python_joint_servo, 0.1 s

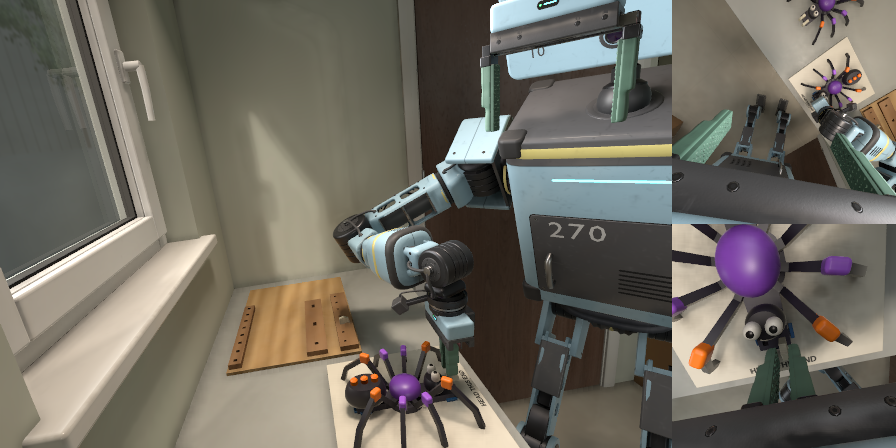R joints 76 50 -70 131 65 -97 116, 353 -200 828, 0 0 -100, -66 -75 0, 12. L joints 148 0 -75 65 -64 116 -104, 431 -33 1271, 0 0 -100, 0 -100 0, 110. Torso joints 417. Base. Camera 888 70 1290, -69 -68 -27, -67 73 -12
right.servo_j([1.331, 0.875, -1.215, 2.292, 1.130, -1.700, 2.028])
right.gripper.move(0.012)
left.servo_j([2.583, 0.000, -1.301, 1.136, -1.120, 2.016, -1.821])
left.gripper.move(0.110)
torso.move(0.417)
base.move(0.000, 0.000, 0.000)

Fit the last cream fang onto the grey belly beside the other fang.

right.servo_j([1.389, 0.875, -1.156, 2.330, 1.230, -1.769, 2.057])
